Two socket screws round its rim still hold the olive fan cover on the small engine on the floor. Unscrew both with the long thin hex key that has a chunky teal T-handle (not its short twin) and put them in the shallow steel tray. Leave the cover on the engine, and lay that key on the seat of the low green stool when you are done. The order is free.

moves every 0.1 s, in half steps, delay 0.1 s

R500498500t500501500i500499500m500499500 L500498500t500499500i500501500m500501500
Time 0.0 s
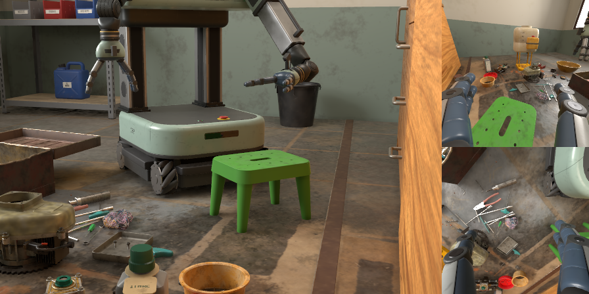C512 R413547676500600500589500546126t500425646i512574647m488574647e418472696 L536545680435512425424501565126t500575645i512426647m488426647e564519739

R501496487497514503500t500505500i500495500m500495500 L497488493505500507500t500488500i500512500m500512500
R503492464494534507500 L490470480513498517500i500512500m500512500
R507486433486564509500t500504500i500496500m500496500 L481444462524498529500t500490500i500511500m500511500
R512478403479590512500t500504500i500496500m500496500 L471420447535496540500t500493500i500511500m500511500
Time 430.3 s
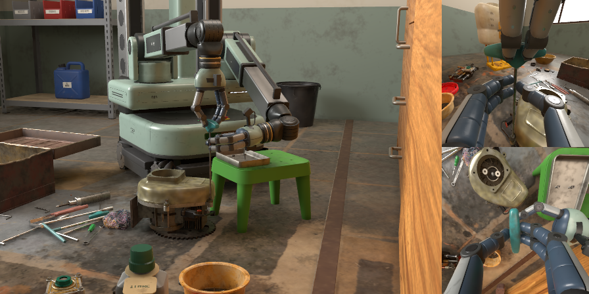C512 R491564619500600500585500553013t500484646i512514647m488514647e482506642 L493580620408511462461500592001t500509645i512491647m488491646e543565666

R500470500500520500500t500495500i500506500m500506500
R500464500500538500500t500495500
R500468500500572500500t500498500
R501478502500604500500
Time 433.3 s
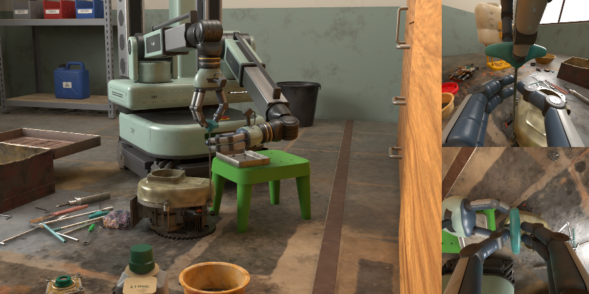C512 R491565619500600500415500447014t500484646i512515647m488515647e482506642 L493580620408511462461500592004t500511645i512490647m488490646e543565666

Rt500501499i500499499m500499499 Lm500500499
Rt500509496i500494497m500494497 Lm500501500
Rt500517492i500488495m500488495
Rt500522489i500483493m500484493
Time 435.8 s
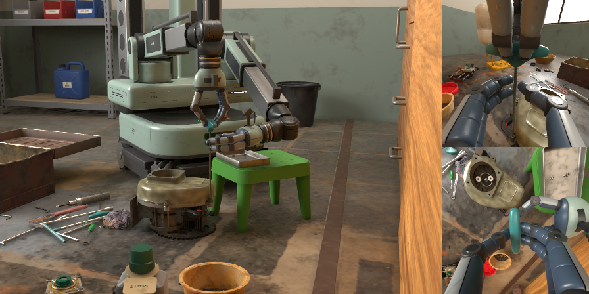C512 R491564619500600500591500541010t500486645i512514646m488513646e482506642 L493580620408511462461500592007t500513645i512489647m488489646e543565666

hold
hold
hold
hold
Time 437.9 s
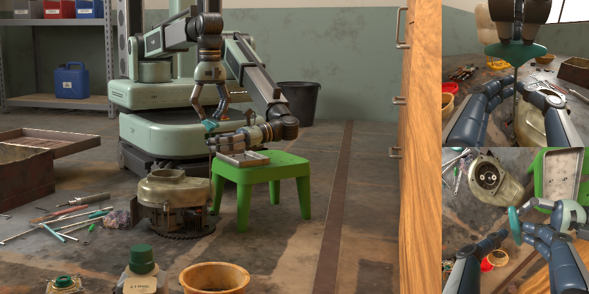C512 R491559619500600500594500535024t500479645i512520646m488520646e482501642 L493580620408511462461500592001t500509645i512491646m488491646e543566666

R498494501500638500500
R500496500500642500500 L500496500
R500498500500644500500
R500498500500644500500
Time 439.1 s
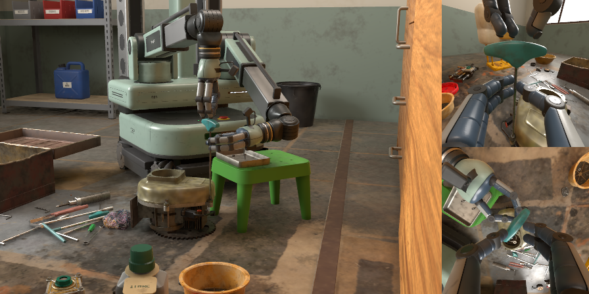C512 R491558619500600500457500410024t500479645i512520646m488520646e482500642 L493580620408511462461500592001t500509645i512491646m488491646e543565666

R500526500500576500500
R500532500500542500500
R500532500500522500500
hold
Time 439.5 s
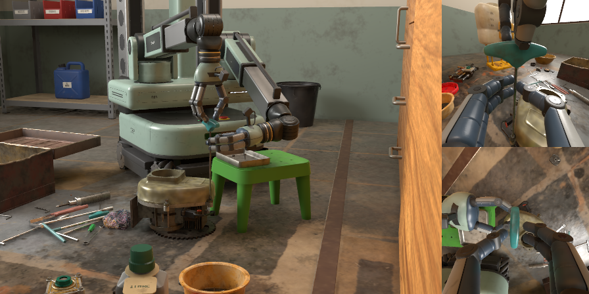C512 R491562619500600500417500444024t500479645i512520646m488520646e482504642 L493580620408511462461500592001t500509645i512491646m488491646e543565666

R500510500
hold
hold
hold
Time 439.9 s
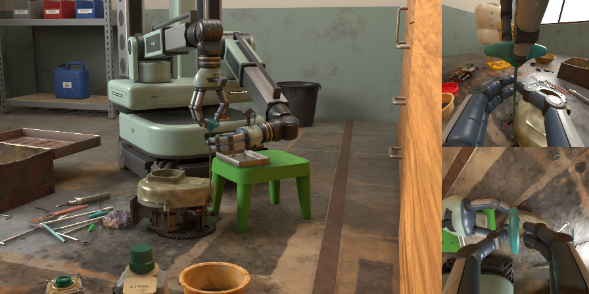C512 R491564619500600500416500446024t500479645i512520646m488520646e482506642 L493580620408511462461500592001t500509645i512491646m488491646e543565666

Rt500504500i500495500m500495500 Lt500497499i500503499
Lt500499500i500501500m500501500
Rt500504500m500495500 Lt500501500i500499500m500499500
Rt500504500i500495500m500495500 Lt500502500i500498500m500498500
Rt500504500i500495500m500495500
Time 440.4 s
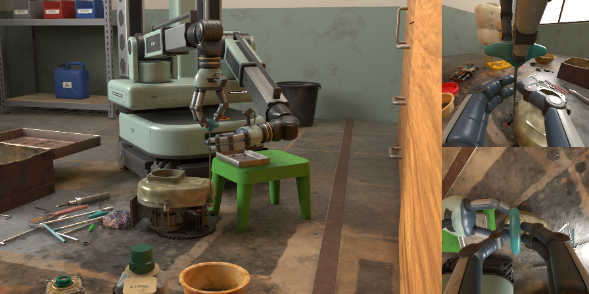C512 R491564619500600500416500446016t500483645i512516646m488516647e482506642 L493580620408511462461500592003t500510645i512490647m488490647e543565666

Rt500499500i500495500m500495500
Rt500504498i500497498m500497498 Li500499500
Rt500513494i500492496m500492496
Rt500522490i500487494m500487494 Lt500501500
Rt500521490i500486494m500486494 Lm500499500
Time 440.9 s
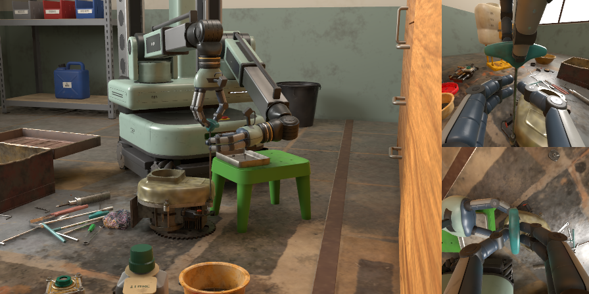C512 R491564619500600500416500446011t500485645i512513646m488513646e482506642 L493580620408511462461500592006t500512645i512489647m488489647e543565666

R501498502500498500500i500485494m500485494
R501498502500486500500
R500498500500466500500 L500500500
R500498500500428500500
R499498498500394500500
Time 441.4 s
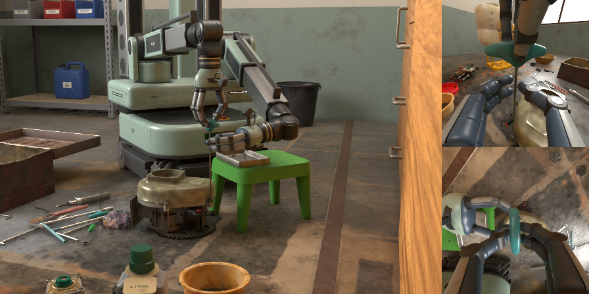C512 R491565619500600500422500437010t500485645i512513646m488513646e482506642 L493580620408511462461500592007t500512645i512489647m488488647e543565666

R499496498500370500500
R499496498500360500500
R500496500500356500500
R500498500500356500500
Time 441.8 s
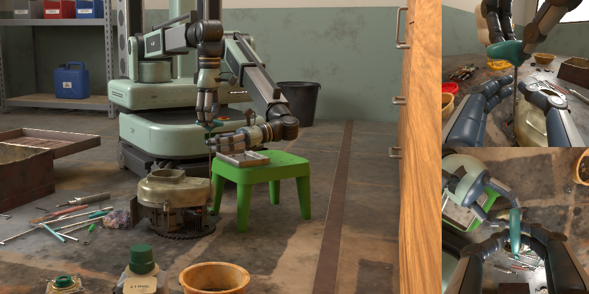C512 R491564619500600500473500404010t500485645i512513646m488513646e482506642 L493580620408511462461500592007t500512645i512489647m488488647e543566666

R500498500500356500500
R500498500500356500500
R503498501500356500500
R503498501500354500500
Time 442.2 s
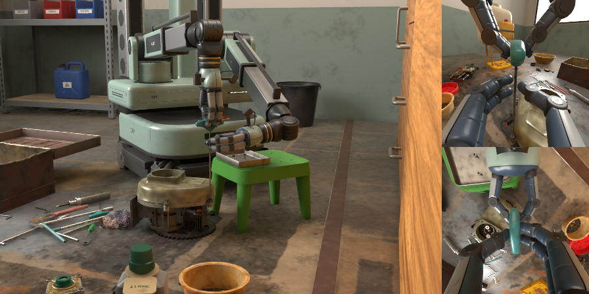C512 R491564619500600500551500414010t500485645i512513646m488513646e482506642 L493580620408511462461500592007t500512645i512489647m488488647e543566666

R503498501500354500500
R503498501500354500500
R501498502500356500500
R501496502501360502500
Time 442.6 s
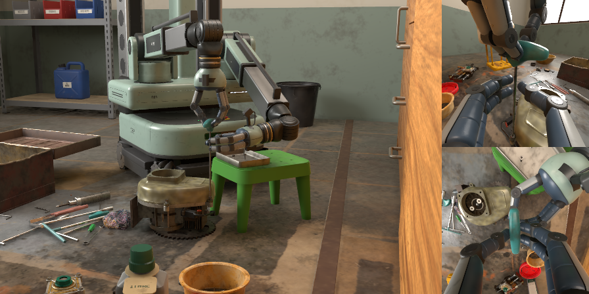C512 R491564619500600500599500489010t500485645i512513646m488513646e482506642 L493580620408511462461500592007t500512645i512489647m488488647e543566666

R501496502501386502500
R500496500500418500500
R500498500500452500500
R500498500
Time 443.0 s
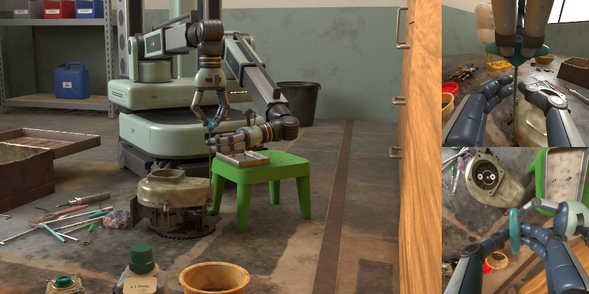C512 R491564619500600500587500549010t500485645i512513646m488513646e482505642 L493580620408511462461500592007t500512645i512489647m488488647e543566666

hold
hold
hold
Lt500496500i500505500m500505500
hold
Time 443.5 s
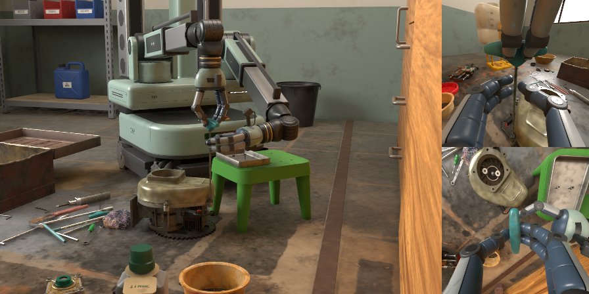C512 R491564619500600500584500554010t500485645i512513646m488513646e482506642 L493580620408511462461500592005t500512645i512489647m488489647e543566666

Lt500496500i500506500m500505500
Lt500499499i500502499m500501499
Lt500496498i500504498m500503498
Lt500495497i500504497m500504497
Lt500494498i500505498m500505498
Lt500495498m500504499
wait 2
R500496500500502500500t500510496i500492497m500492497
R500494500500504500500t500499500i500499500m500499500
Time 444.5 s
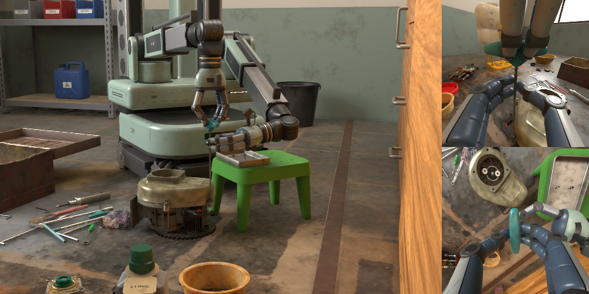C512 R492564619500600500584500554011t500485645i512513646m488513646e482506642 L493580620408511462461500592001t500509645i512492647m488491647e543566666

R500488500500506500500t500498500i500502500m500502500
R500480500498508501500t500497500i500504500m500504500
R500470500498520501500t500497500i500504500m500504500
R500464500500538500500
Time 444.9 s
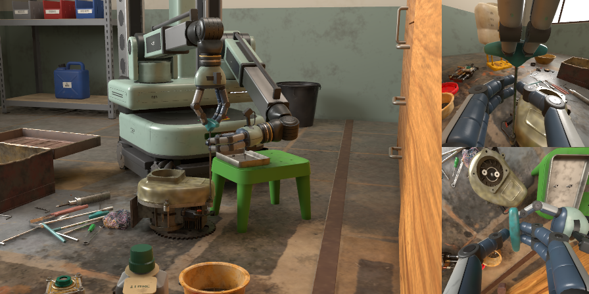C512 R491562619500600500587500549018t500481645i512517646m488516646e482504642 L493580620408511462461500592000t500509645i512492647m488491647e543566666

R500468500500572500500t500499500i500503500m500503500
R500478500500606500500t500499500m500503500
R498488501500628500500t500499500i500502500
R498494501500638500500
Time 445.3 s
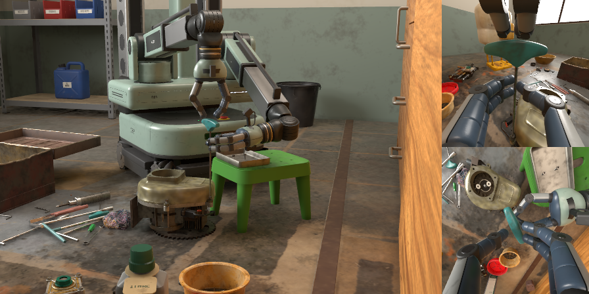C512 R491558619500600500600500501023t500480645i512519646m488520647e482500642 L493580620408511462461500592000t500509645i512492647m488491647e543566666

R498496501500642500500t500499500
R500498500500644500500
R500498500500644500500
R500498500500644500500
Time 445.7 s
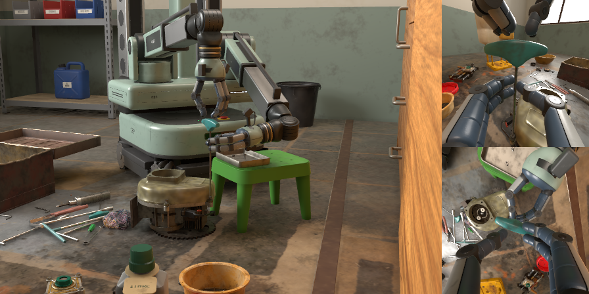C512 R491558619500600500577500436024t500479645i512520646m488520647e482500642 L493580620408511462461500592000t500509645i512492647m488491647e543566666

R498498501500644500500
R498498501500644500500
R498498501500644500500
R498498501500644500500
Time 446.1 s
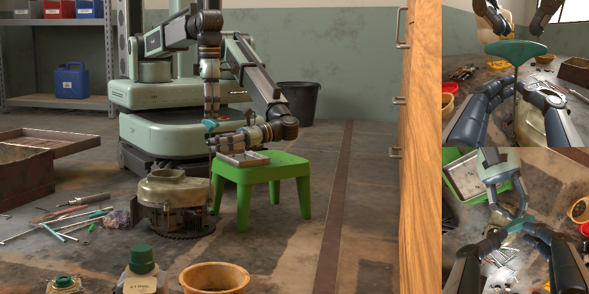C512 R491558619500600500496500400024t500479645i512520646m488520647e482500642 L493580620408511462461500592000t500509645i512492647m488491647e543566666

R498498501500644500500
R501502502500638500500
R501514502500610500500
R500526500500576500500
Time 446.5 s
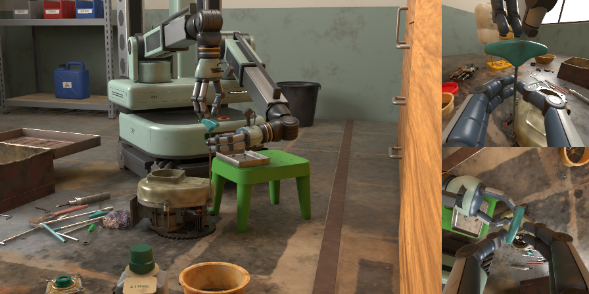C512 R491559619500600500428500431024t500479645i512520646m488520647e482501642 L493580620408511462461500592000t500509645i512492647m488491647e543566666

R500532500500544500500
R500532500498522501500
hold
R501510502
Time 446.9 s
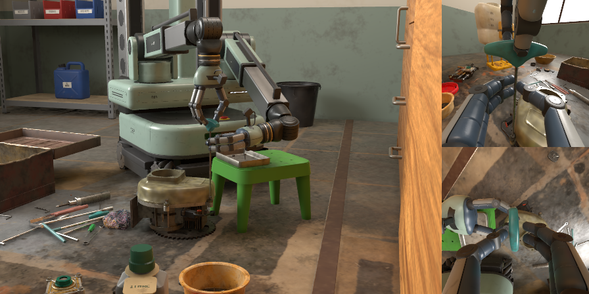C512 R491564619500600500416500446024t500479645i512520646m488520647e482505642 L493580620408511462461500592000t500509645i512492647m488491647e543566666

R500502500500502500500
hold
hold
hold
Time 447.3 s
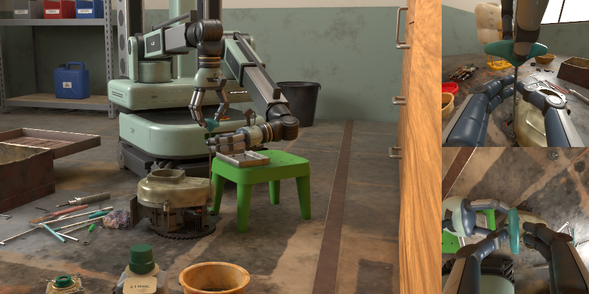C512 R491564619500600500415500447024t500479645i512520646m488520647e482505642 L493580620408511462461500592000t500509645i512492647m488491647e543566666

Rt500504500i500496500m500495500 Lt500498499i500502499m500502499
Lt500501500i500501500m500501500
Rt500504500i500496500m500495500 Lt500502500i500498500m500498500
Rt500504500i500495500m500495500 Lt500502500i500497500m500497500
Rt500504500m500495500
Rt500499500i500495500m500498500
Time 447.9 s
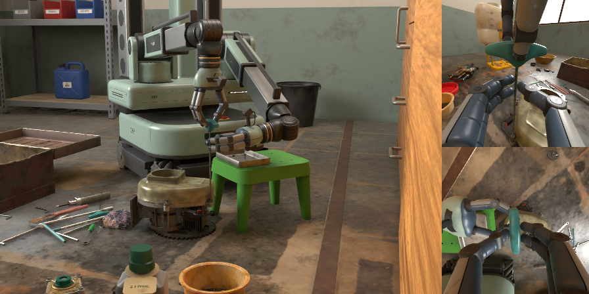C512 R491564619500600500415500447015t500483645i512515646m488515647e482505642 L493580620408511462461500592004t500512645i512490647m488490647e543566666

Rt500504499i500497499m500497499 Li500499500
Rt500513495i500492497m500491496
Rt500521490i500487494m500486493
Rt500521490i500485493m500484493
R500498500500492500500t500521490i500484493m500483493
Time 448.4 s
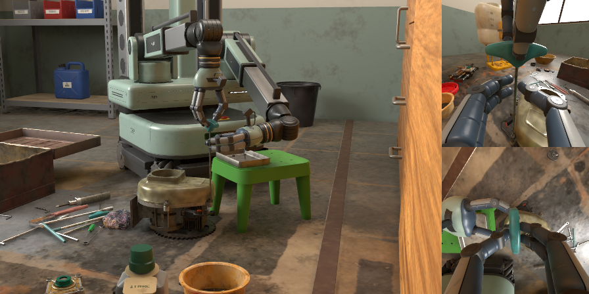C512 R491564619500600500415500447010t500485645i512513646m488513646e482505642 L493580620408511462461500592007t500512645i512489647m488489647e543566666

R500498500500476500500
R500498500500446500500 L500496500
R500498500500410500500m500484493
R500498500500380500500
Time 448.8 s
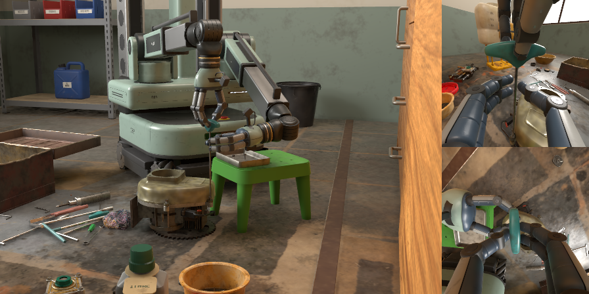C512 R491564619500600500431500427010t500485645i512513646m488513646e482506642 L493580620408511462461500592007t500512645i512489647m488489647e543565666

R500498500500364500500
R500498500500358500500
R500498500500356500500
R500498500500356500500
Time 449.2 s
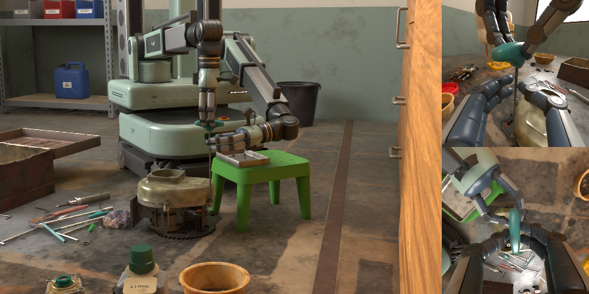C512 R491564619500600500492500400010t500485645i512513646m488513646e482506642 L493580620408511462461500592007t500512645i512489647m488489647e543565666

R500498500500354500500
R502498499500354500500
R502498499500354500500
R502498499500356500500
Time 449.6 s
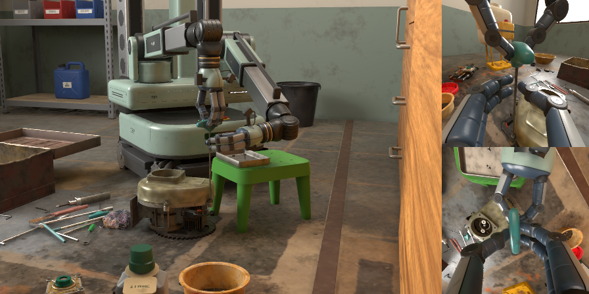C512 R491564619500600500568500426010t500485645i512513646m488513646e482506642 L493580620408511462461500592007t500512645i512489647m488489647e543565666

R502498499500356500500
R503498501500356500500
R503498501500354500500
R501498502500370500500
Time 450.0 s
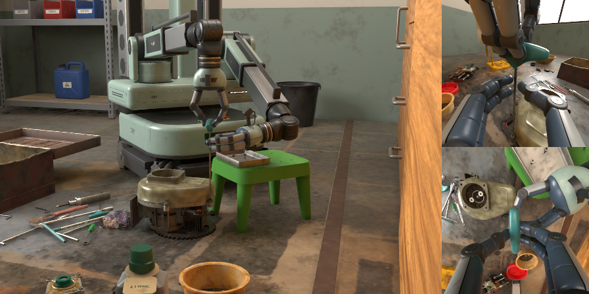C512 R491564619500600500600500499010t500485645i512513646m488513646e482505642 L493580620408511462461500592007t500512645i512489647m488489647e543565666

R501498502500400500500
R501498502498436501500
R500498500498466501500
hold
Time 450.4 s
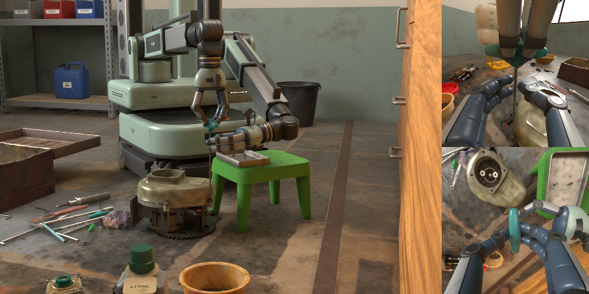C512 R491564619500600500585500552010t500485645i512513646m488513646e482505642 L493580620408511462461500592007t500512645i512489647m488489647e543565666

hold
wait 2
Lt500496500i500506499m500505500
hold
Lt500495500i500506500m500505500
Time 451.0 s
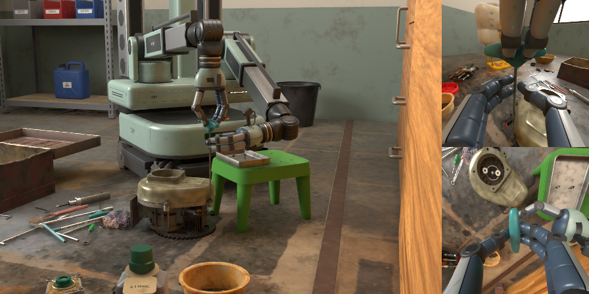C512 R491564619500600500584500554010t500485645i512513646m488513646e482505642 L493580620408511461461500592002t500510645i512491647m488491647e543565666

Lt500499499i500502499m500502499
Lt500496498i500504498m500504498
Lt500495497i500505497m500505497
Lt500494498m500505498
Lt500495498i500505498
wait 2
R500496500500502500500t500511496i500492497m500492497
R500494500500504500500t500499500i500499500m500499500
R500488500500506500500t500498500i500502500m500502500
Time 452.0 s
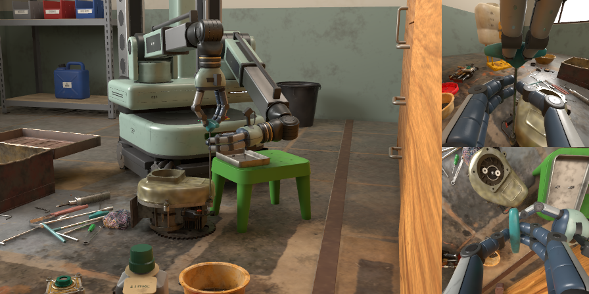C512 R491564619500600500585500553011t500485645i512513646m488513646e482505642 L493580620408511462461500592000t500509645i512492647m488491647e543565666

R500480500500508500500t500496500i500504500m500504500
R500470500500520500500t500495500i500506500m500507500
R500464500500538500500i500506500m500506500
R501468502500572500500t500498500i500504500m500504500
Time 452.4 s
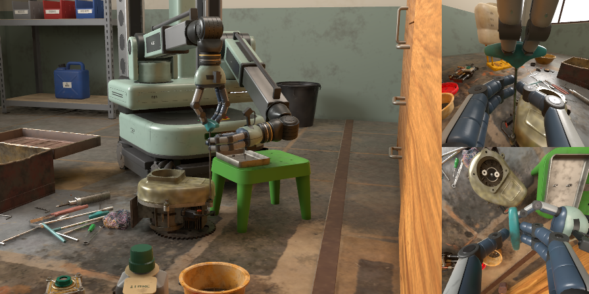C512 R491561619500600500588500547021t500479645i512518646m488518647e482502642 L493580620408511462461500592000t500509645i512492647m488492647e543565666

R501478502500604500500m500501500
R500488500500628500500
R498494501500638500500
R498496501500642500500
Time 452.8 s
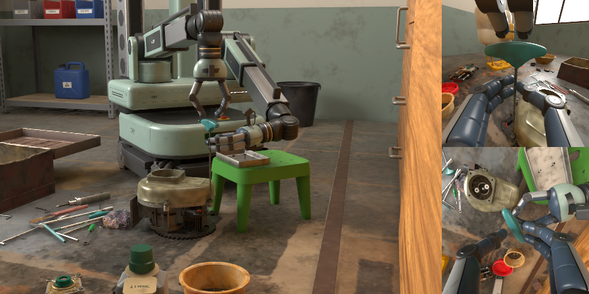C512 R491558619500600500600500501025t500478645i512521646m488520647e482500642 L493580620408511462461500592000t500509645i512492647m488492647e543565666

R498498501500642500500
R500498500500644500500
R500498500500644500500
R498498501500644500500
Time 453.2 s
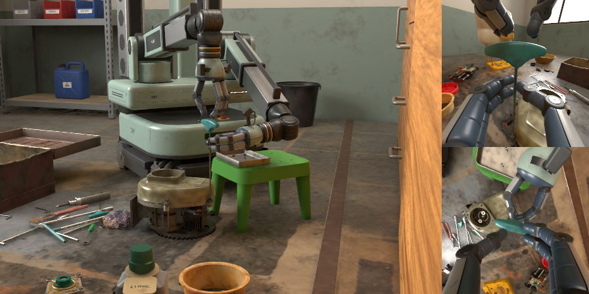C512 R491558619500600500570500429025t500478645i512521646m488520647e482500642 L493580620408511462461500592000t500509645i512492647m488492647e543565666

R498498501500642500500
R498498501500642500500
R500498500500642500500
R500498500500644500500
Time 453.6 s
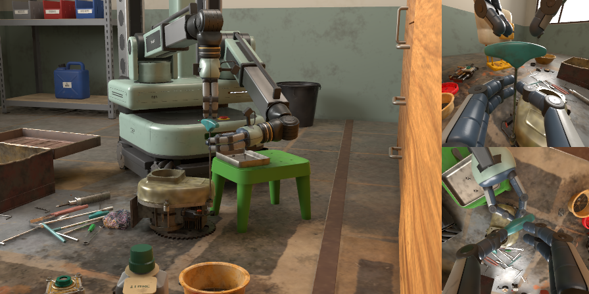C512 R491558619500600500497500400025t500478645i512521646m488520647e482500642 L493580620408511462461500592000t500509645i512492647m488492647e543565666

R500502500500638500500
R500514500500610500500
R500526500500576500500
R500532500500544500500
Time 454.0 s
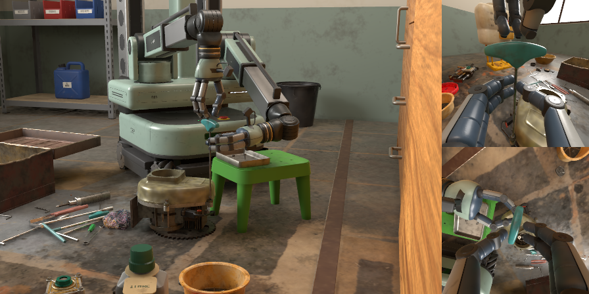C512 R491559619500600500425500434025t500478645i512521646m488520647e482502642 L493580620408511462461500592000t500509645i512492647m488492647e543565666

R501532502500522500500
R501522502
hold
R500502500
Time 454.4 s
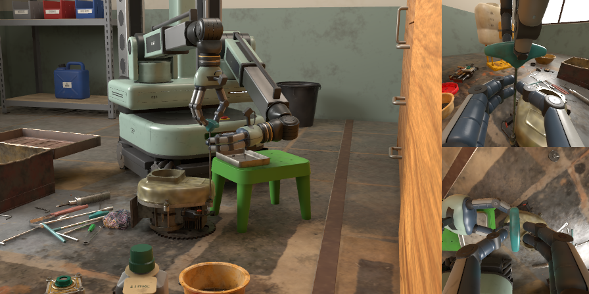C512 R491564619500600500416500445025t500478645i512521646m488520647e482505642 L493580620408511462461500592000t500509645i512492647m488492647e543565666

hold
hold
Rt500505500i500495500m500495500 Lt500498499i500503499m500502499
Lt500499500i500501500m500501500
Rt500505500i500495500m500495500 Lt500502500i500498500m500498500
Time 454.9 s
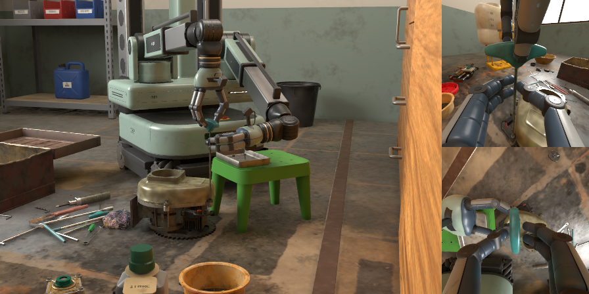C512 R491564619500600500416500445018t500482645i512518647m488517647e482505642 L493580620408511462461500592001t500510645i512491647m488491647e543565666

Rt500505500i500495500m500494500 Lt500502500i500497500m500497500
Rt500505500i500495500m500495500
Rt500501500i500499500m500499500 Lt500501500
Rt500508496i500494497m500494497
Rt500516492i500488495m500488494
Rt500521489i500484493m500483492
Rm500484493
R500498500500492500500 Lt500501500
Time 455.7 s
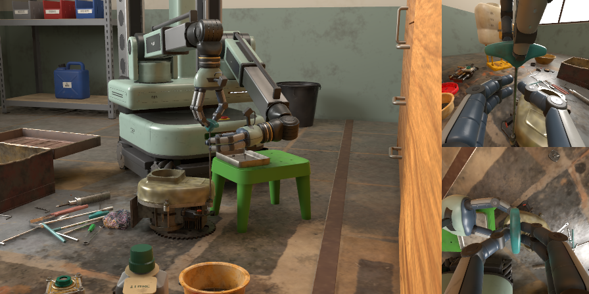C512 R491564619500600500416500445011t500486645i512514646m488513646e482505642 L493580620408511462461500592007t500512645i512488647m488488647e543565666

R500498500500478500500
R500498500500448500500 L500500500
R498498501500412500500
R498498501500382500500
